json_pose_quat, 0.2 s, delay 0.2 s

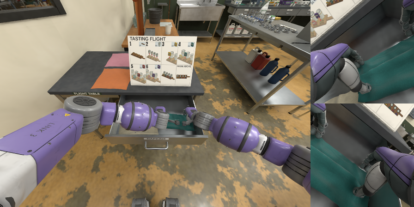R 519 -204 743, 11 0 -99, 99 0 11, 57, tips 15 11 124, 21 82 126, 4 82 125, -12 83 122. L 524 -40 744, 11 0 -99, -99 0 -11, 56, tips 15 -11 124, 21 -82 125, 4 -82 125, -13 -83 121. Base. Head 0 50. Camera 155 0 1331, 64 0 -77, 0 -100 0
{"right": {"position": [0.519, -0.204, 0.743], "rotation": [0.038, 0.707, 0.705, 0.039], "gripper": 0.057, "thumb": [0.015, 0.011, 0.124], "index": [0.021, 0.082, 0.126], "middle": [0.004, 0.082, 0.125], "ring": [-0.012, 0.083, 0.122]}, "left": {"position": [0.524, -0.040, 0.744], "rotation": [0.037, -0.705, 0.708, -0.038], "gripper": 0.056, "thumb": [0.015, -0.011, 0.124], "index": [0.021, -0.082, 0.125], "middle": [0.004, -0.082, 0.125], "ring": [-0.013, -0.083, 0.121]}, "base": [0.000, 0.000, 0.000], "head": [-0.001, 0.871]}

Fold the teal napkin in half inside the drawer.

{"right": {"position": [0.523, -0.202, 0.748], "rotation": [0.032, 0.707, 0.705, 0.033], "gripper": 0.024, "thumb": [0.015, 0.028, 0.124], "index": [0.021, 0.063, 0.126], "middle": [0.004, 0.064, 0.125], "ring": [-0.012, 0.063, 0.122]}, "left": {"position": [0.531, -0.039, 0.750], "rotation": [0.030, -0.705, 0.708, -0.031], "gripper": 0.023, "thumb": [0.015, -0.028, 0.125], "index": [0.021, -0.063, 0.126], "middle": [0.004, -0.063, 0.125], "ring": [-0.013, -0.064, 0.122]}}
